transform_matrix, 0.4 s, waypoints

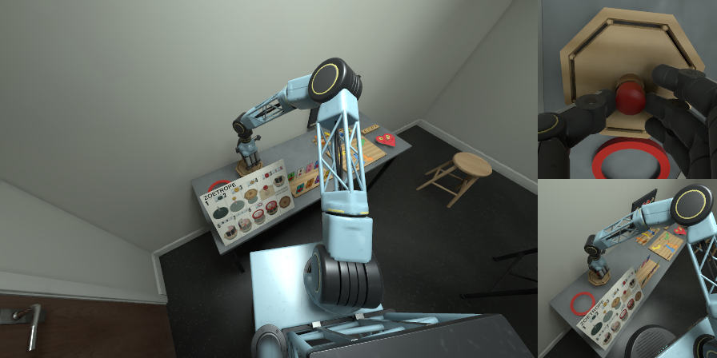R 749 214 107, 2 2 -100, -85 -53 -2, 22, tips 0 -21 177, 30 32 178, 0 24 177, -30 31 178. Camera 14 194 917, 59 -8 -81, -14 -99 0
matrix: 0.529 -0.849 0.019 0.749 -0.849 -0.529 0.017 0.214 -0.004 -0.025 -1.000 0.107; gripper: 0.022; thumb: 0.000 -0.021 0.177; index: 0.030 0.032 0.178; middle: 0.000 0.024 0.177; ring: -0.030 0.031 0.178

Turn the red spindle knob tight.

matrix: 0.445 -0.895 0.019 0.747 -0.896 -0.445 0.014 0.211 -0.004 -0.023 -1.000 0.107; gripper: 0.007; thumb: 0.000 0.003 0.165; index: 0.030 0.031 0.178; middle: 0.000 0.005 0.171
